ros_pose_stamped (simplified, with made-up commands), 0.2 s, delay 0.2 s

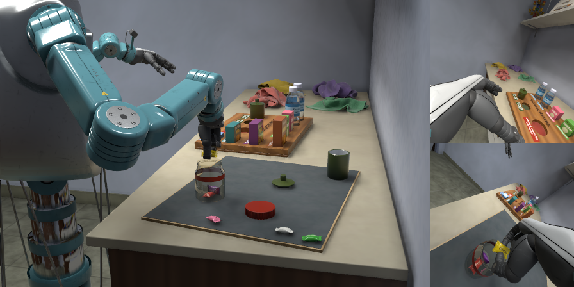R 389 -209 113, 0 0 -100, 52 85 0, 6, tips 17 31 106, 18 58 108, 7 45 63. L 429 430 247, 71 -41 -57, -50 -86 0, 96, tips 15 12 123, 21 -106 124, 4 -106 125. Base. Camera 54 -1308 484, 29 92 -28, 95 -31 -2
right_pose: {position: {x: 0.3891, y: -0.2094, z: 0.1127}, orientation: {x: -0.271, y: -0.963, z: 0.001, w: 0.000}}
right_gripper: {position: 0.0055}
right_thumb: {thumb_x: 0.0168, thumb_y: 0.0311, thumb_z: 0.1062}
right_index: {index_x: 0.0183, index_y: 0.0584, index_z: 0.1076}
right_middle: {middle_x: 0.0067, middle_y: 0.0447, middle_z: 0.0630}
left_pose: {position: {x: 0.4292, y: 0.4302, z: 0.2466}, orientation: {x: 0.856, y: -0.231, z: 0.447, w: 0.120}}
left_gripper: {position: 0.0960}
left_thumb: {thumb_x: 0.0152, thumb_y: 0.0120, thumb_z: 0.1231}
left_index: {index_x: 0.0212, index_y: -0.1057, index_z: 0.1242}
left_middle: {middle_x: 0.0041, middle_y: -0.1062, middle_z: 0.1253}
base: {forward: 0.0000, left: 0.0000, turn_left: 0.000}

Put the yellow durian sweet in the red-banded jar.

right_pose: {position: {x: 0.3900, y: -0.2090, z: 0.1022}, orientation: {x: -0.271, y: -0.963, z: 0.001, w: 0.001}}
right_gripper: {position: 0.0047}
right_thumb: {thumb_x: 0.0168, thumb_y: 0.0311, thumb_z: 0.1063}
right_middle: {middle_x: 0.0067, middle_y: 0.0448, middle_z: 0.0629}
left_pose: {position: {x: 0.4291, y: 0.4303, z: 0.2466}, orientation: {x: 0.856, y: -0.231, z: 0.447, w: 0.120}}
